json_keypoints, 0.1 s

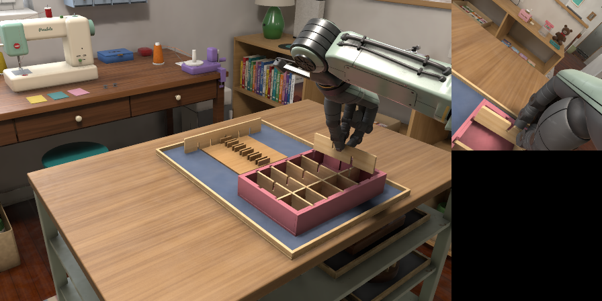R 527 -96 965, -1 -7 -100, -16 -98 7, 0, tips 18 48 148, 30 64 150, 6 65 149, -14 52 67. Base. Camera 162 652 1330, 61 -65 -44, -72 -69 2
{"arm": {"points": [528.4, -87.3, 1084.2, 528.8, -85.8, 963.8, 525.5, -105.5, 965.2], "thumb": [18.3, 47.8, 148.2], "index": [30.3, 64.2, 150.1], "middle": [5.9, 65.2, 149.0], "ring": [-13.6, 52.1, 66.9]}, "base": [0.0, 0.0, 0.000]}

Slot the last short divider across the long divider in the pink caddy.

{"arm": {"points": [527.9, -86.5, 1083.8, 529.0, -85.1, 963.4, 525.6, -104.8, 964.8], "thumb": [22.4, 77.0, 135.2], "index": [26.9, 47.5, 143.1], "middle": [6.8, 51.6, 141.7], "ring": [-13.6, 52.2, 66.9]}, "base": [-0.1, 0.0, 0.000]}
